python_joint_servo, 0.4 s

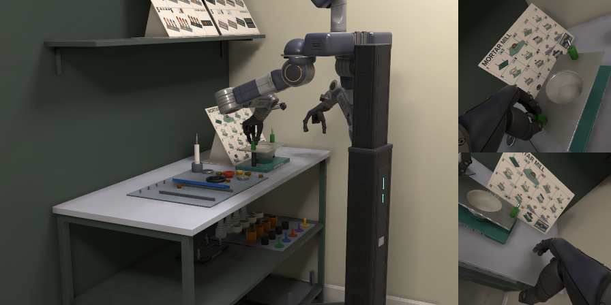R joints 106 13 -60 116 36 -91 -32, 355 -399 151, 0 0 -100, 100 0 0, 84, tips 15 -3 124, 23 96 125, 7 96 125, -10 40 66, -22 39 60. L joints 12 67 -98 92 28 -70 71, 476 -64 135, 5 3 -100, -93 36 -4, 12, tips 15 -31 124, 24 -56 125, 6 -60 126, -10 -43 55, -22 -42 51. Torso joints 708. Base. Camera -1113 2171 644, 60 -77 -20, -79 -61 -1
right.servo_j([1.857, 0.228, -1.056, 2.028, 0.626, -1.596, -0.567])
right.gripper.move(0.084)
right.move_thumb(0.015, -0.003, 0.124)
right.move_index(0.023, 0.096, 0.125)
right.move_middle(0.007, 0.096, 0.125)
right.move_ring(-0.010, 0.040, 0.066)
right.move_little(-0.022, 0.039, 0.060)
left.servo_j([0.204, 1.163, -1.703, 1.614, 0.491, -1.224, 1.235])
left.gripper.move(0.012)
left.move_thumb(0.015, -0.031, 0.124)
left.move_index(0.024, -0.056, 0.125)
left.move_middle(0.006, -0.060, 0.126)
left.move_ring(-0.010, -0.043, 0.055)
left.move_little(-0.022, -0.042, 0.051)
torso.move(0.708)
base.move(0.000, 0.000, 0.000)

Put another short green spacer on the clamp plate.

right.move_index(0.023, 0.097, 0.125)
right.move_little(-0.021, 0.039, 0.060)
left.servo_j([0.204, 1.160, -1.705, 1.610, 0.488, -1.220, 1.234])
left.gripper.move(0.017)
left.move_thumb(0.015, -0.028, 0.125)
left.move_index(0.024, -0.060, 0.125)
left.move_middle(0.006, -0.063, 0.126)
left.move_ring(-0.010, -0.044, 0.055)
left.move_little(-0.021, -0.041, 0.051)
